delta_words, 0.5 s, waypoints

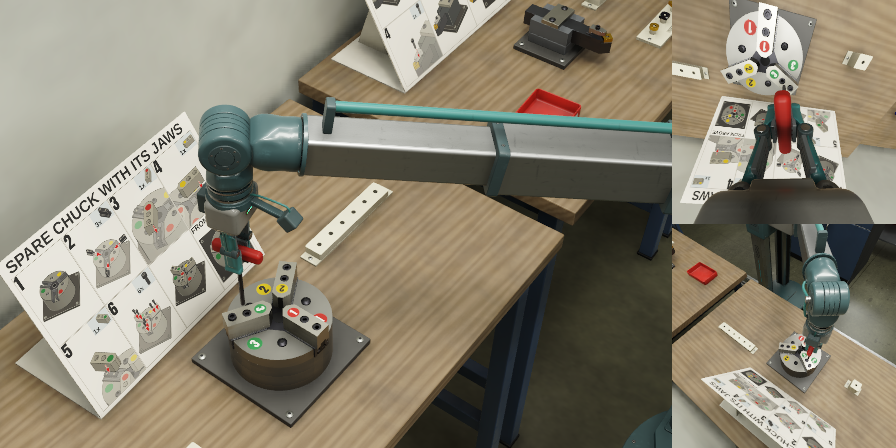R -150 1134 1031, 0 100 0, -40 0 -92, 14. Base. Camera 1390, 0 72 70, 100 1 0

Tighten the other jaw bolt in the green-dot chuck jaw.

R left 8 up 2 near 4 ccw 74 close 14 B500500500
